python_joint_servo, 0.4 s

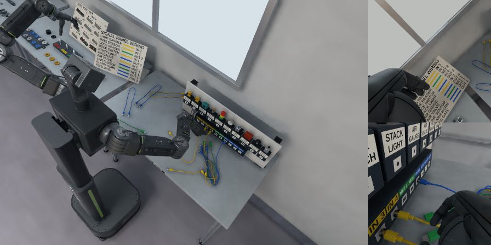R joints 60 38 -82 74 24 -81 155, 635 -322 91, 55 1 -84, -6 -100 -5, 14, tips 14 21 91, 14 59 92, 5 37 62, -8 34 55, -18 33 50. L joints 48 132 -14 105 130 -81 2, 289 444 587, 0 0 -100, -100 0 0, 81, tips 13 10 103, 18 -89 104, 3 -90 105, -11 -90 102, -24 -88 86. Torso joints 798. Base. Camera -246 -717 1390, 52 32 -79, 65 -75 13
right.servo_j([1.048, 0.658, -1.439, 1.294, 0.413, -1.408, 2.697])
right.gripper.move(0.014)
right.move_thumb(0.014, 0.021, 0.091)
right.move_index(0.014, 0.059, 0.092)
right.move_middle(0.005, 0.037, 0.062)
right.move_ring(-0.008, 0.034, 0.055)
right.move_little(-0.018, 0.033, 0.050)
left.servo_j([0.840, 2.298, -0.247, 1.830, 2.267, -1.411, 0.035])
left.gripper.move(0.081)
left.move_thumb(0.013, 0.010, 0.103)
left.move_index(0.018, -0.089, 0.104)
left.move_middle(0.003, -0.090, 0.105)
left.move_ring(-0.011, -0.090, 0.102)
left.move_little(-0.024, -0.088, 0.086)
torso.move(0.798)
base.move(0.000, 0.000, 0.000)

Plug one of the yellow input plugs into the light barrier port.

right.servo_j([1.024, 0.795, -1.479, 1.585, 0.339, -1.347, 2.632])
right.gripper.move(0.015)
right.move_thumb(0.014, 0.020, 0.090)
